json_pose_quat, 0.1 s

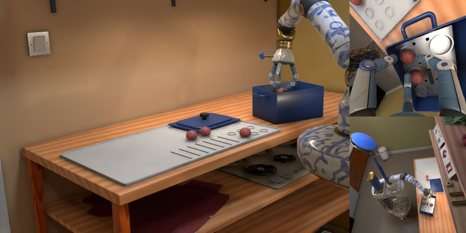R 535 -265 150, -5 21 -98, 33 -92 -22, 50, tips 0 -33 147, 28 17 147, -29 16 146. Base. Camera -547 1294 505, 72 -65 -25, -67 -74 -4
{"arm": {"position": [0.535, -0.265, 0.150], "rotation": [0.109, -0.979, -0.169, 0.007], "gripper": 0.050, "thumb": [0.000, -0.033, 0.147], "index": [0.028, 0.017, 0.147], "middle": [-0.029, 0.016, 0.146]}, "base": [0.000, 0.000, 0.000]}

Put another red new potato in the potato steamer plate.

{"arm": {"position": [0.534, -0.248, 0.161], "rotation": [0.099, -0.980, -0.170, 0.004], "gripper": 0.052, "thumb": [0.000, -0.034, 0.147], "index": [0.029, 0.017, 0.147], "middle": [-0.029, 0.017, 0.146]}}
